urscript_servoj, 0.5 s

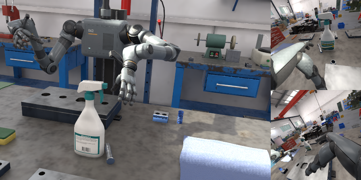R joints 18 22 21 128 72 -81 48, 544 -198 305, 7 92 -40, 99 -2 13, 96, tips 17 -13 122, 29 106 124, 6 107 125, -18 107 121. L joints 45 65 -33 85 -126 58 -115, 702 276 138, 26 -33 -91, -86 -51 -6, 96, tips 17 36 107, 32 -129 107, 6 -130 109, -20 -129 105. Torso joints 610. Camera 1635 533 507, -93 -18 -32, -21 98 7
servoj([0.3225, 0.3849, 0.3608, 2.2257, 1.2534, -1.4221, 0.8429]) # right
rq_move(0) # right
set_thumb([0.017, -0.013, 0.122]) # right
set_index([0.029, 0.106, 0.124]) # right
set_middle([0.006, 0.107, 0.125]) # right
set_ring([-0.018, 0.107, 0.121]) # right
servoj([0.7816, 1.1288, -0.5729, 1.4815, -2.2031, 1.0049, -2.0146]) # left
rq_move(0) # left
set_thumb([0.017, 0.036, 0.107]) # left
set_index([0.032, -0.129, 0.107]) # left
set_middle([0.006, -0.130, 0.109]) # left
set_ring([-0.020, -0.129, 0.105]) # left
set_torso([0.610])

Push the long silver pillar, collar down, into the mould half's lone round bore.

servoj([0.3228, 0.3849, 0.3616, 2.2248, 1.2551, -1.4225, 0.8422]) # right
servoj([1.0035, 0.8978, -0.7090, 0.9882, -2.1452, 0.9682, -2.5706]) # left
set_thumb([0.017, 0.037, 0.106]) # left
set_index([0.032, -0.129, 0.108]) # left
